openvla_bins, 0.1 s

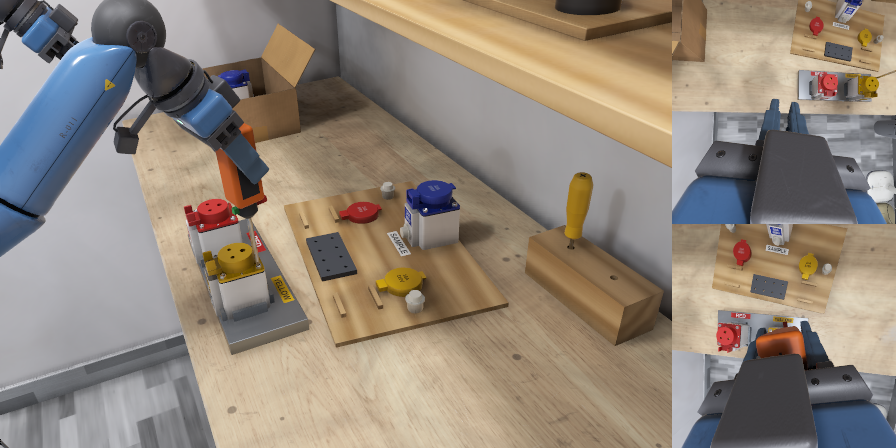R -120 -80 800, 45 56 70, 60 39 -70, 46. L -389 -247 1008, 65 54 53, 25 51 -83, 15. Base. Camera 614, -7 -84 -54

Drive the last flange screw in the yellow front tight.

128 128 128 128 128 128 83 128 128 128 128 128 128 41 128 128 128
